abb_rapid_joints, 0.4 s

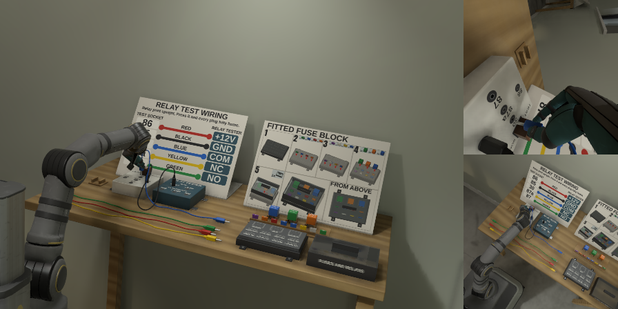R joints -12 17 -20 76 45 46 -109, 626 34 86, 65 -24 -72, 35 94 1, 1, tips 13 29 104, 13 47 105, 5 38 53. Torso joints 292. Base. Camera -913 -712 640, 93 26 -27, 30 -95 11
MoveAbsJ [-12.2,16.8,-19.9,75.8,45.4,46.1,-108.7], vmax, fine, tool0;
g_MoveTo 1.1;
Set_thumb [12.6,28.8,103.8];
Set_index [13.5,46.9,105.4];
Set_middle [5.4,38.2,52.5];
Set_torso [292.2];
Set_base [0.0,0.0,0.0];

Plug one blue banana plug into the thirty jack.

MoveAbsJ [-10.9,16.6,-18.6,78.3,49.6,44.2,-112.0], vmax, fine, tool0;
g_MoveTo 0.5;
Set_thumb [15.7,52.7,92.6];
Set_index [18.8,21.8,92.3];
Set_middle [5.4,37.7,53.1];
